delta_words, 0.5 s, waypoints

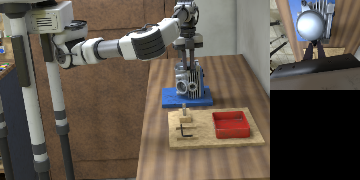R 170 500 1701, 0 100 0, 99 0 14, 16. Base. Camera 657, -3 32 95, 100 8 0

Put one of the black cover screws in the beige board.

R right 0 tipaway 0 close 4
